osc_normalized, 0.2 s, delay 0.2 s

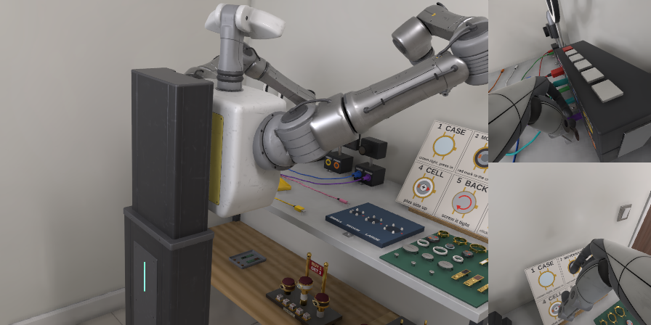R 643 -178 397, 41 42 -81, 71 -70 0, 22, tips 15 24 122, 17 77 124, 7 47 80, -11 44 71. L 733 429 30, 34 2 -94, 1 -100 -1, 0, tips 18 -41 123, 19 -61 124, 7 -49 67, -11 -46 60. Base. Camera -719 -1003 655, 61 73 -32, 78 -62 6

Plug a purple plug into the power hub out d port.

[0.003, 0.002, -0.001, 0.000, 0.000, 0.000, 0.57, 0.000, 0.000, 0.000, 0.000, 0.000, 0.000, 0.000, 0.000, 0.000, 0.000, 0.000, 0.000, -0.004, -0.001, -0.001, 0.000, 0.000, 0.000, 1.00, -0.001, 0.007, 0.001, 0.000, -0.006, -0.004, 0.000, 0.000, 0.000, 0.000, 0.000, 0.000, 0.000, 0.000, 0.000]
